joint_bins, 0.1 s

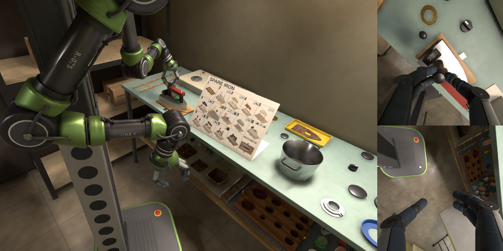R joints -3 -48 130 0 -104 1, 161 -216 152, 31 1 -95, 95 4 31, 49, tips 0 -34 146, 12 32 147, -12 32 147. L joints 61 4 91 39 -88 100, 344 553 144, 0 1 -100, 94 -35 0, 16, tips 0 17 145, 12 -15 146, -12 -17 146. Torso joints 827. Base. Camera 13 -731 775, 28 76 -59, 95 -31 4

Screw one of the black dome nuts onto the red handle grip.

128 128 128 128 128 128 100 128 128 128 128 128 128 128 128 128 126 134 121 124 111 105 1 128 129 128 128 127 128 128 128 128 128 128 128 128
